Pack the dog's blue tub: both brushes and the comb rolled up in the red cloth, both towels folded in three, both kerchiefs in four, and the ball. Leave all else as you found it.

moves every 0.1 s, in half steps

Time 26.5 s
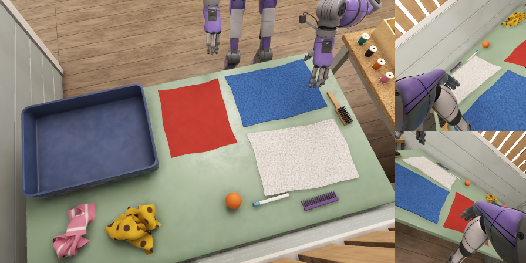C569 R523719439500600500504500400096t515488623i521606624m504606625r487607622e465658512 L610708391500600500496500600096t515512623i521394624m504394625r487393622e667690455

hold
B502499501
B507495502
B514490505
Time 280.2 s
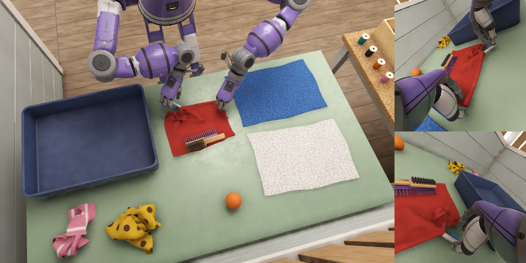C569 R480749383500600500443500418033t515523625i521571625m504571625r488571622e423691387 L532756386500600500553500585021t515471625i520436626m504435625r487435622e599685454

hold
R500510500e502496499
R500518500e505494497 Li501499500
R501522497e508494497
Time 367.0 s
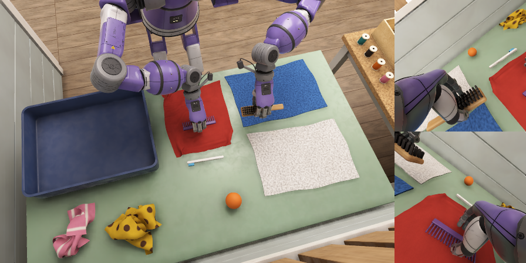C569 R506751360500600500523500403040t515519625i521574626m504574625r488575622e436668365 L562729364500600500485500599032t515477624i521430625m504429625r488434621e608670445

R473454482t500504500 L482502502
R457452471t500504499i500497499m500499500 L473504503500498500500
R448452465t500502500i500499500m500499500 L464504500
R444456460e429462517 L457508500500498500500e489496466
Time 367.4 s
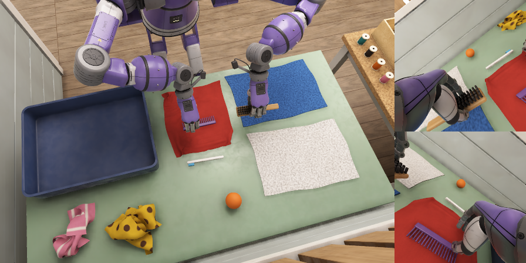C569 R498741355500600500523500403031t515524624i521570625m504571625r488570621e425660367 L556730364500600500484500599032t515477624i521430625m504429625r488434621e607671441

R443460452e427464525 L446508498e483498454
R440466444e432474524 L433510494500498500500
R437468436500500500500e431482527 L421514493502496499500
R437470436e435482529 L414514491
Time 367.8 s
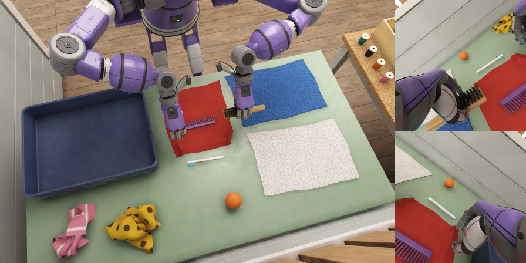C569 R485733343500600500523500403031t515524625i521570626m504570625r488570621e410654372 L542733363500600500482500598032t515477624i521430625m504429625r488434621e601672428

R439474438e444486528 L411516490500498500500
R439476442e455492526 L414518491500496500500
R442478450 L418516490
R444482456 L422520492500498500500
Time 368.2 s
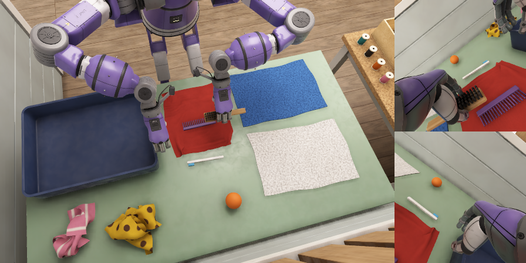C569 R472727331500600500523500403031t515524625i521570626m504570625r488570621e399652378 L523737361500600500480500598032t515477624i521430625m504429625r488434621e589676412

R446482459 L422520492500498500500
R449484464e466514521 L427522492500496500500e436520452
R449488467 L427524492e434520455
R452492472 L432522493498498501500e437520463
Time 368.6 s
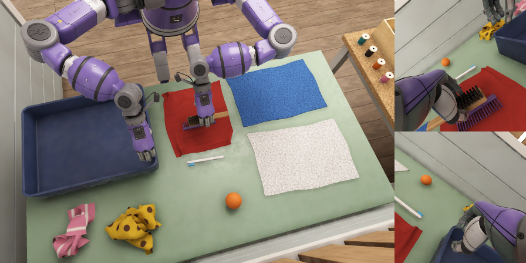C569 R460724323500600500523500403031t515524625i521570626m504570625r488570621e391654383 L507741360500600500478500597032t515477624i521430625m504429625r488434621e574681401

R470494484 L459514496
hold
hold
hold
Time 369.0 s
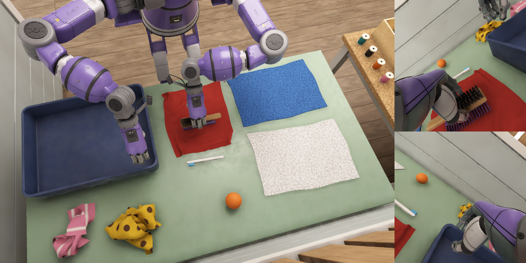C569 R456723321500600500523500403031t515524625i521570626m504570625r488570621e389654384 L501743359500600500477500597032t515477624i521430625m504429625r488434621e569683399

hold
hold
L494510499
L491520497
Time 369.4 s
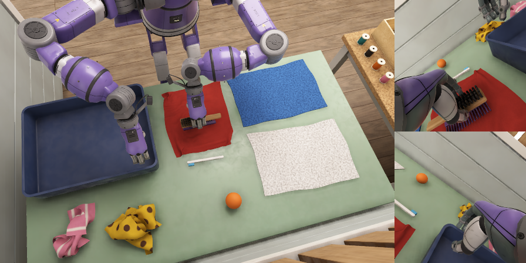C569 R456723321500600500523500403031t515524625i521570626m504570625r488570621e389654384 L501744359500600500477500597032t515477624i521430625m504429625r488434621e569683398

L491522497
L493520497
L497516499t502480494i499512497m501505499r500502499
L500512500
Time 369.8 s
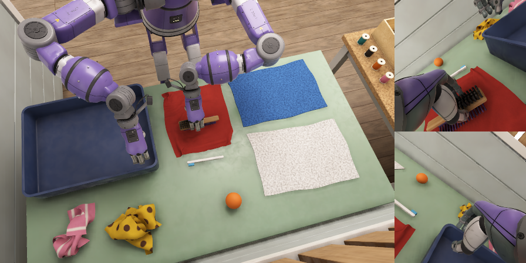C569 R456723321500600500523500403031t515524625i521570626m504570625r488570621e389654384 L499749359500600500477500597032t515477624i521430625m504429625r488434621e567686398

L500512500
L500510500
L500506500
hold
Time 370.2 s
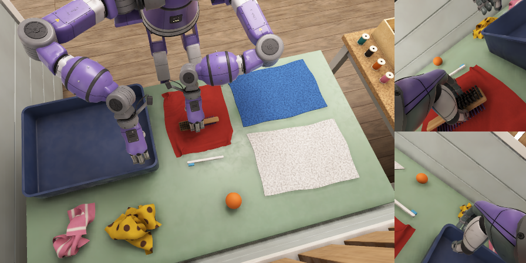C569 R456723321500600500523500403031t515524625i521570626m504570625r488570621e389654384 L499751359500600500477500597032t515476624i521430625m505429625r487435621e567687398

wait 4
L499500503
hold
hold
hold
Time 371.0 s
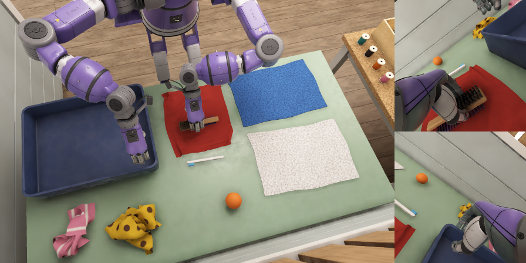C569 R456723321500600500523500403031t515524625i521570626m504570625r488570621e389654384 L499751359500600500477500597032t515476624i521430625m505429625r487435621e567688398

Lt501490498i499506499m500503499r500501500
Lt500501500i500501500m500501500r500501500
Li500499500m500499500r500499500
Lt500501500i500498500m500498500r500497500
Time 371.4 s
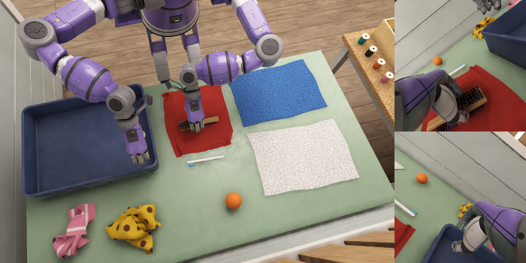C569 R456723321500600500523500403031t515524625i521570626m504570625r488570621e389654384 L499751359500600500477500597035t515478624i521429626m505428625r487435621e567688398

Lt500501500i500498500m500497500r500496500
Lt500504500i500495500m500495500r500491500
Lt500505500i500494500r500490501
Lt500504500r500492501
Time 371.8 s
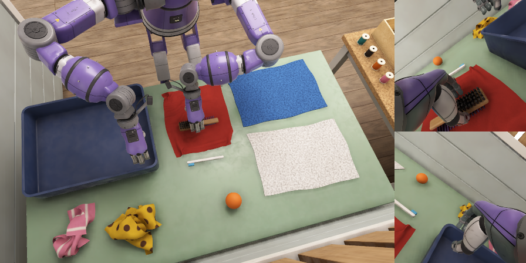C569 R456723321500600500523500403031t515524625i521570626m504570625r488570621e389654384 L499751359500600500477500597044t515482624i521423626m505423625r487425621e567688398

Lm499499500
Lr500498500
hold
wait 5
L500486500t500495500i500506500m500505500r500505500
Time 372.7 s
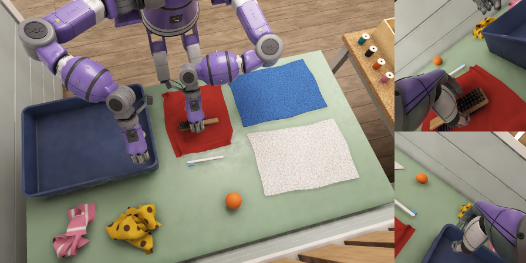C569 R456723321500600500523500403031t515524625i521570626m504570625r488570621e389654384 L499751359500600500477500597046t515484624i521422626m504423625r487422622e567688398

L500472500
L500466500i500506500m500505500r500505500e501476494
R502500499 L504464499t500496500i500503500m500504500r500504500
R509502499 L521458505502510499500t500499500i500502500m500501500
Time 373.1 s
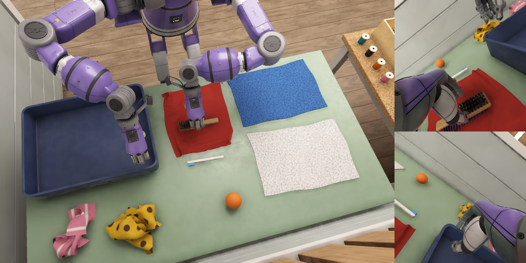C569 R457723321500600500523500403031t515524625i521570626m504570625r488570621e389655384 L500744359500600499477500597035t515479624i521429626m504429625r487428622e568683398

R519504499 L542454512502520499500t501492499i500506499m500502499
R528506498500502500500 L559456516500526500500t500501500i500501500m500501500
R534506496 L567464517500528500500t500494499i500504499m500503499e582462558
R539510498500502500500 L567474517501532502500t500502500i500497500m500500501e583466569
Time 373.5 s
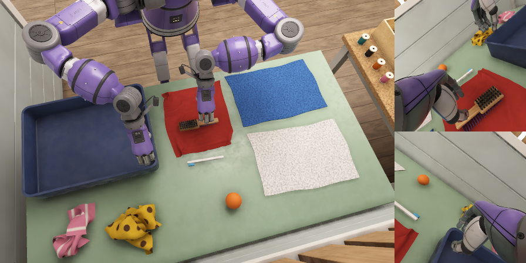C569 R462724320500600500522500402031t515524625i521570626m504570625r488570621e394654381 L511735362500600500495500600028t515475624i521432625m504431625r487429622e583676407

R548512499500502500500 L567484517501534502500e576476577
R560518500500502500500 L567490517500534500500t500503501e568482579
R572522500500502500500 L566490516500534500500e559482581
R578526501500502500500 L561494515501534502500e550482577
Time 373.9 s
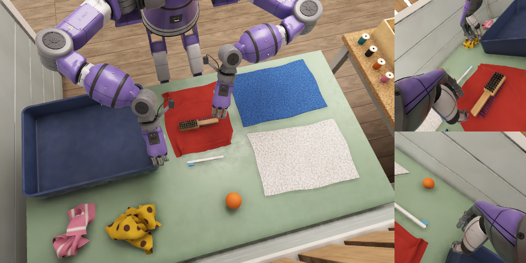C569 R475728320500600501520500402031t515524625i521570626m504570625r488570621e404655374 L526732366500600500521500598032t515477624i521430625m504430626r487429622e598671424

R580528501498504501500 L561494515500534500500
R582530503 L561496515502534499500
R583532502499502498500e580518475 L561496515502536499500
R578536501 L557498512500534500500
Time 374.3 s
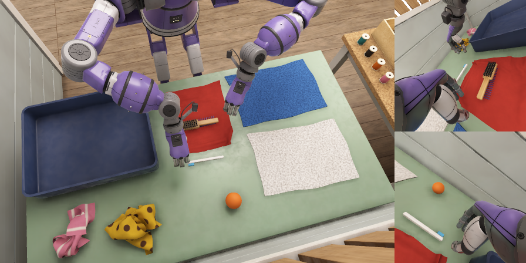C569 R493735320500600500518500402031t515524625i521570626m504570625r488570621e421659368 L539731369500600500546500589032t515477624i521430625m504430626r487429622e606668439

R567534503500502500500 L553502507500530500500
R561536505 L549502501500528500500
R557538502499502498500 L548504496500528500500
R552540501e554526497 L547506490500528500500
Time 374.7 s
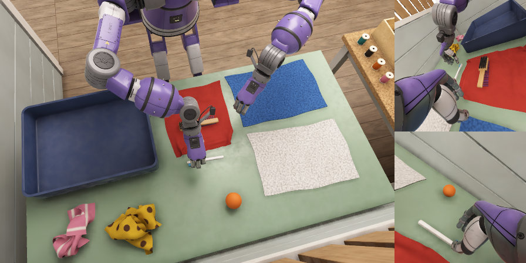C569 R507743321500600500517500401031t515524625i521570626m504570625r488570621e435665365 L550731369500600500564500577032t515477624i521430625m504430626r487429622e608668447

R546540503 L543506488500526500500
R529526504 L528504491500516500500
R511510502500502500500
R500500500
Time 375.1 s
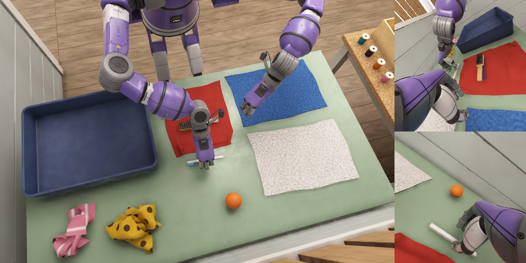C569 R513748321500600500516500401031t515524625i521570626m504570625r488570621e443669365 L556732368500600500573500568032t515477624i521430625m504430626r487429622e608668447

hold
hold
hold
R519506504
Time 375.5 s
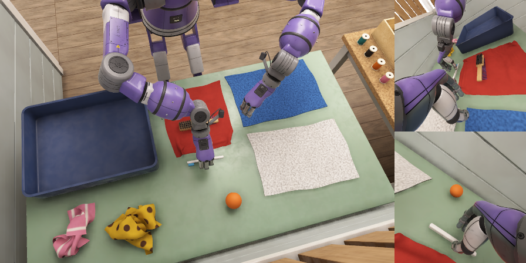C569 R513748321500600500516500401031t515524625i521570626m504570625r488570621e442669365 L556732368500600500573500569032t515477624i521430625m504430626r487429622e608668447

R538514506
R543522507
R535524505
R522520504
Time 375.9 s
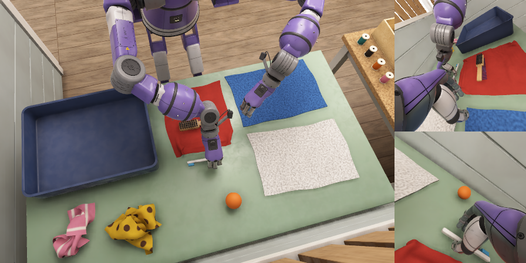C569 R522753322500600500516501401031t515524625i521570626m504570625r488570621e450673366 L556732368500600500573500569032t515477624i521430625m504430626r487429622e608668447

R508516502
R503516501
R501516502e506504501
R500510500
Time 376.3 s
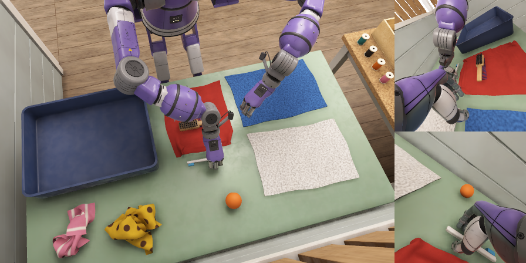C569 R522756323500600500516500401031t515524625i521570626m504570625r488570621e452675367 L556732368500600500573500569032t515477624i521430625m504430626r487429622e608668447

hold
hold
hold
Rt500503500i500497500m500497500r500498500 L500500500
Rt500505500i500494500m500495500r500496500
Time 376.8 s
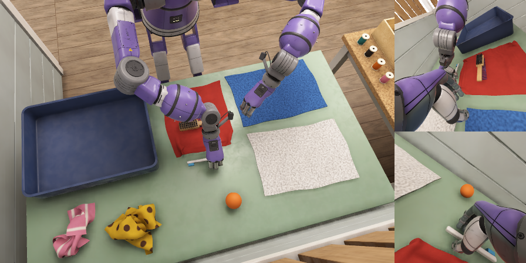C569 R522756323500600500516500401028t515526625i521568626m504568625r488569621e453675367 L556732368500600500573500569032t515477624i521430625m504430626r487429622e608669447

Rt500505500m500495500
Rt500505500i500494500m500495500r500496500
Rt500505500i500494500m500495500r500496500
Rt500505500i500494500m500495500r500496500
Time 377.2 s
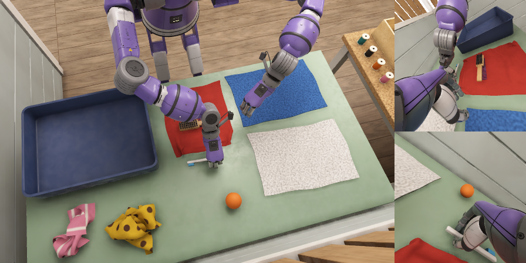C569 R522756323500600500516500401014t516532625i521560626m504562625r488564621e453675367 L556732368500600500573500569032t515477624i521430625m504430626r487429622e608669447

Rt499505500i500494500m500495500r500496500
Rt499505500i500494500m500495500r500496500
Rt500501500i500498500m500495500r500496500
Rm500497500r500496500
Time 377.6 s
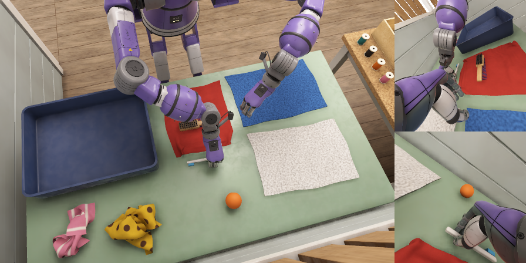C569 R522756323500600500516500401008t515533625i522557626m504557626r488559621e452675367 L556732368500600500573500569032t515477624i521430625m504430626r487429622e608669447

Rt501509497i499494498m500499499r500492500
Rt501517495i499490497m500498498r500492500
Rt502521493i499488496m500496498
Rt501520493i499488495m500496498r500498499
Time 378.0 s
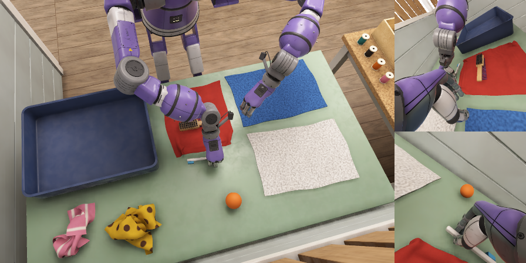C569 R522756323500600500516500401006t516535625i521556626m504556625r487554622e452675367 L556732368500600500573500569032t515477624i521430625m504430626r487429622e608669447

Rr501497498
hold
hold
Rm501497499r500498499
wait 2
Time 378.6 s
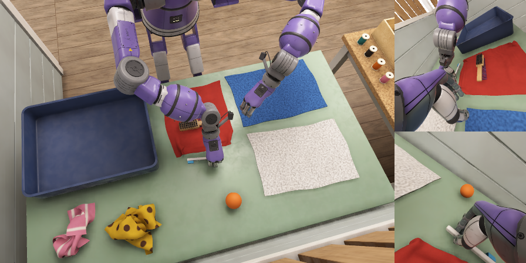C569 R522756323500600500516500401006t516535625i521557626m505556625r487554622e452675367 L556732368500600500573500569032t515477624i521430625m504430626r487429622e608669447

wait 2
R500492500
R501484502
R500480500
R499476503t500518493
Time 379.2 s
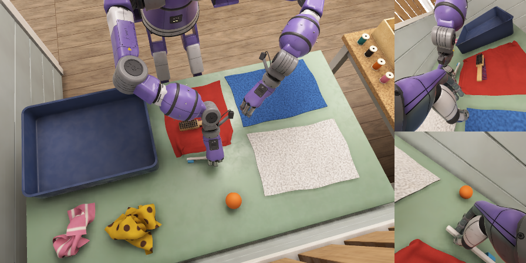C569 R522754323500600500516500401006t516535625i521557626m505556625r487554622e452674366 L556732368500600500573500569032t515477624i521430625m504430626r487429622e608669447

R500466510500498500500
R497456517
R495454525500498500500e486462497
R493460536
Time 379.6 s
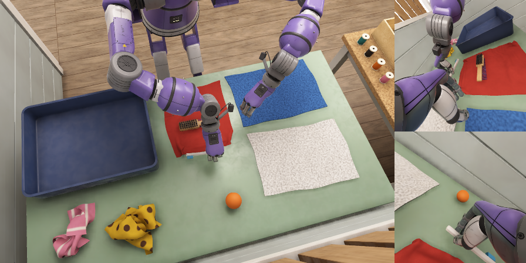C569 R522745326500600500517500401006t516535625i521556626m505556625r487554622e449668366 L556732368500600500573500569032t515477624i521430625m504430626r487429622e608668447

R490472550500498500500
R489484566501498502500
R489494577501498502500e490488500
R488496583e493488500
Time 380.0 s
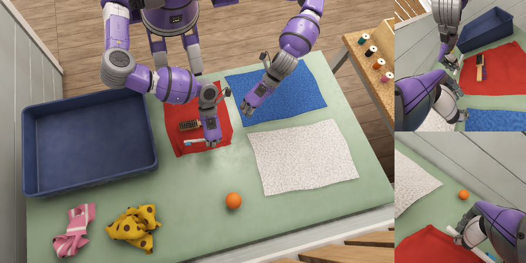C569 R520741340500600500518499402006t516535625i521556626m505556625r487554622e445663365 L556732368500600500573500569032t515477624i521430625m504430626r487429622e608668447

R486498587t499518494m500497499r501497499e496490501
R486500587501498502500e500496500
R488502586e504498499
R488502576e510500500
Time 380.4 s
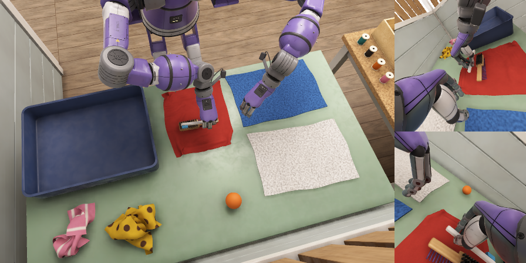C569 R517741359500600499519500402006t515535625i521556626m504556625r488555622e445662365 L556732368500600500573500568032t515477624i521430625m504430626r487429622e608669447

R492508559e513504501
R494518545e512510499
R495528532
R495532525e503532498
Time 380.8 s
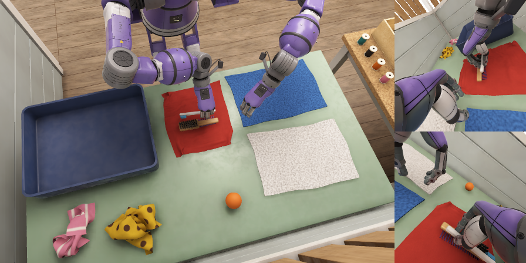C569 R515744369500600500519500402006t515535625i521556626m504556625r488555622e447665366 L556732368500600500573500569032t515477624i521430625m504430626r487429622e608668447

R498520516e499528498
R499506506e497512499
Re497500499
hold
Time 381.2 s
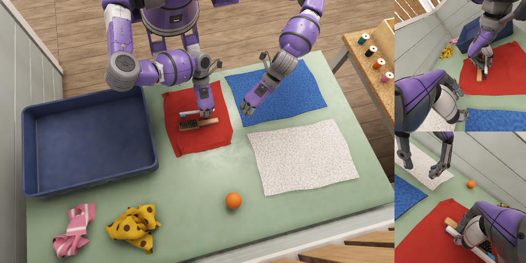C569 R515746371500600500519500402006t515535625i521556626m504556625r488555622e448668366 L556732368500600500573500569032t515477624i521430625m504430626r487429622e608668447

R500502500499500498500
R500506500488500496500e503520501
R499510503475500495500r500496498e511540502
R499514506472500495500
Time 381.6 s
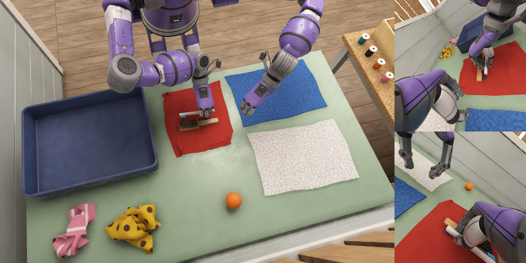C569 R515748371502600491519491402006t515535625i521556626m504556625r488554622e448673366 L556732368500600500573500569032t515477624i521430625m504430626r487429622e608668447

R499516506472500495500
R501516504478500496500
R501516504486500497500
R500516500
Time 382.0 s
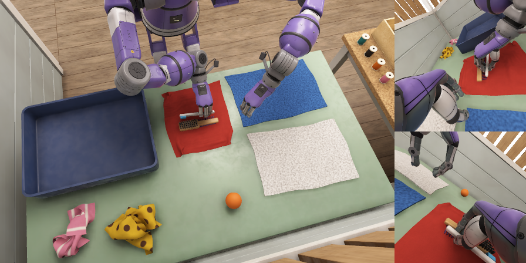C569 R515751371505597475519475405006t515535625i521556626m504556625r487554621e453678367 L556732368500600500573500569032t515477624i521430625m504430626r487429622e608668447

R500516500e494522502
R500514500e489526502
R499512498e489522502
R499508498e494514502
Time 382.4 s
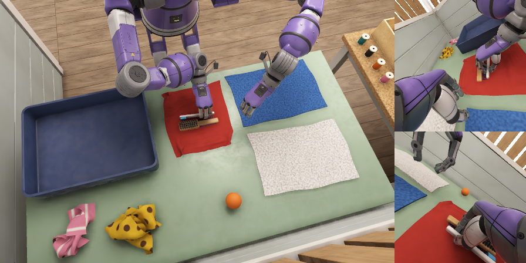C569 R515754371505597475519474405006t515535625i521556626m504556625r487554621e452683368 L556732368500600500573500569032t515477624i521430625m504430626r487429622e608668447

hold
Rt498518494m500498499
hold
Rt498514495i500491497r501497499
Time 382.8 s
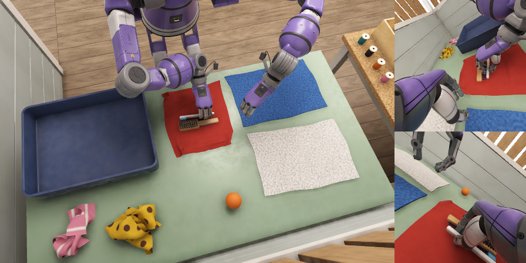C569 R515754371505597475519474405006t515535625i521556626m504556625r487554621e451684368 L556732368500600500573500569032t515477624i521430625m504430626r487429622e608668447

R499500503t500505499i500497499m500499500r500499500
Rt500499500i500501500m500501500r500501500
R501500504t500499500i499501500
R501500504t500499500i500502500m500502500r500502500
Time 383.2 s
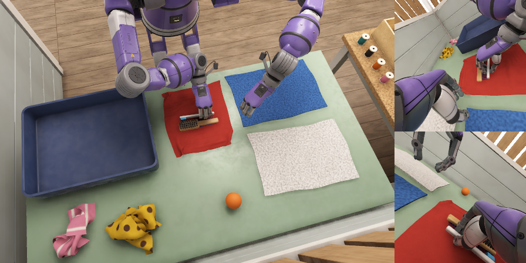C569 R515754372505597475519474405009t515533625i521558626m504557625r487555622e452684368 L556732368500600500573500569032t515477624i521430625m504430626r487429622e608668447

R499500506t500498500i500502500m500503500r500503500
Rt500495499i500507499m500506500r500507500
Rm500506500r500508500
hold
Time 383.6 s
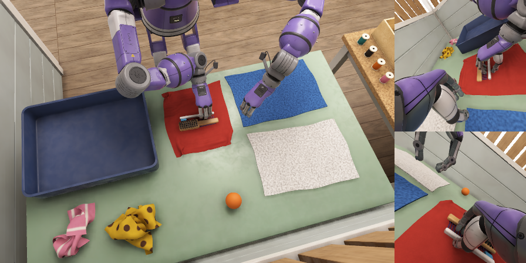C569 R514754372505597475519474405017t515530625i521562625m504561625r487560622e452684368 L556732368500600500573500569032t515477624i521430625m504430626r487429622e608668447

Rt500499500r500503500
Rt500501500
R498498501t500498500i500502500m500503500r500503500 Lt500499500i500501500m500501499r500501500
R498488504t500497500i500504500m500505500r500505500
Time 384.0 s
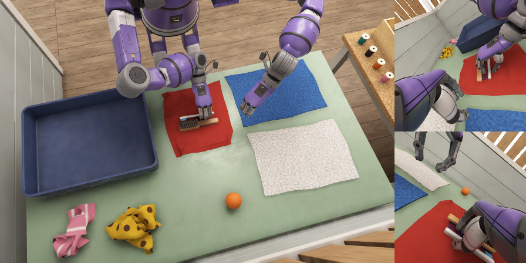C569 R514754373505597475519474405024t515527624i521566625m504566625r487566622e452684368 L556732368500600500573500569031t515476624i521430625m504431625r487430622e608668447

R499476506 Lt500499500
R499470506t500498500
R498470504500498500500
R489464495506492501500e474462491 L499500498
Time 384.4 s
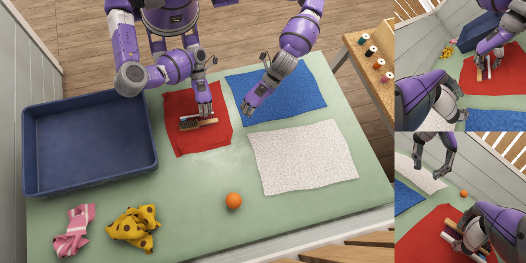C569 R514748374505597475519474405029t515525624i521569625m504569625r487570622e451681367 L556732368500600500573500569030t515476624i521431625m504431625r487430622e608668447

R481456486509484503500e449444486 L497500495500502500500
R472462480512476504500e427440489 L496500493
R469470475513472505500 L496502493500504500500
R468476474513470505500 L494502492500504500500
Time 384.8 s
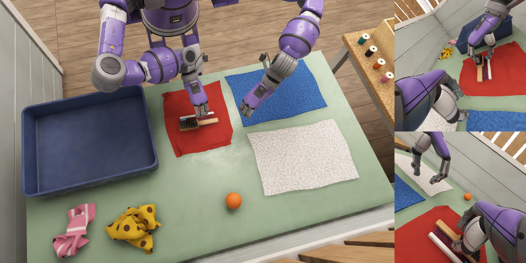C569 R508740369505599485538484409029t515525624i521569625m504569625r487570622e437669365 L555732366500600500574500567030t515476624i521431625m504431625r487430622e608669445

R468480474513468505500 L496502491500504500500
R469486472511468505500 L493500490500506500500
R471490471508468504500 L492502488500506500500
R474496469507468503500e440466519 L488504486500508500500
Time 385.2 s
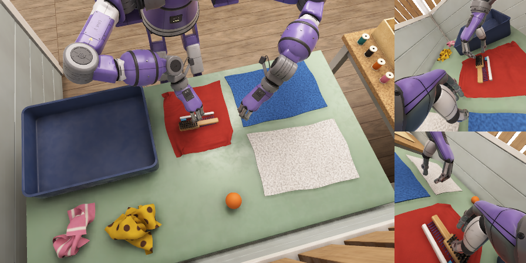C569 R501737364504600493560492420029t515525624i521569625m504569625r487570622e419661368 L553733364500600500577500564030t515476624i521431625m504431625r487430622e607669442

R476500468505468504500e452470518 L484504484500510500500
R476500468503466505500 L483504482500510500500
R478500467504466502500e461486517 L480504482500510500500
R479500466504468502500e467494515 L478504481500512500500
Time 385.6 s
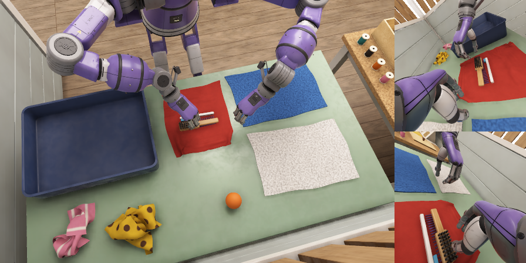C569 R496737357503600497578496438029t515525624i521569625m504569625r487570622e409656372 L549733360500600500582500557030t515476624i521431625m504431625r487430622e605670436

R479502466502468503500e479490512 L475506478500512500500
R481502465502466503500e493482507 L474508476500512500500e484500465
R485502464502466503500e507474503 L474508476500514500500
R488500465501468502500e514474500 L474506476499514498500
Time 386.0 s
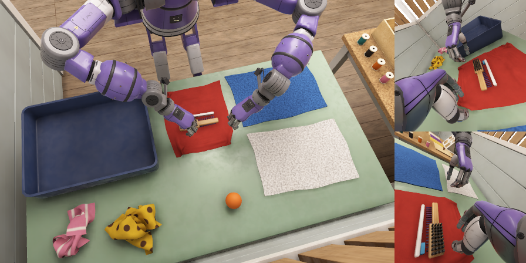C569 R493738350501600499590499456029t515525624i521569625m504569625r487570622e407652374 L544735356500600500587500550030t515476624i521431625m504431625r487430622e601670428

R490502463501470502500e511490498 L474510476500514500500
R491502462498468501500e495526496 L473512475500514500500
R495502465498466501500e490552492 L474512472498514501500
R497506463501466502500e497558492 L473514470500514500500
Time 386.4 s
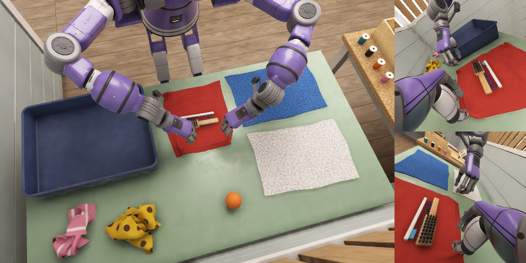C569 R491738341500600499598500482029t515525624i521569625m504569625r487570622e407656373 L538738349500600500592500539030t515476624i521431625m504431625r487430622e596673420

R503510464501466502500 L473518467500514500500
R505518465500468500500 L475522464500514500500
R506530467500468500500 L478530464500512500500
R506534467499470498500 L480532463497512499500
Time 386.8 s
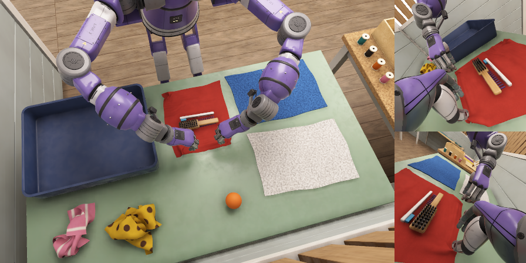C569 R492743333500600500600500506029t515525624i521569625m504569625r487570622e411668370 L532743342500600501596500529030t515476624i521431625m504431625r487430622e587677411

R506536469499474498500 L483534464497512499500
R504526481500482500500 L486524476
R502510492 L493508490500502500500
hold
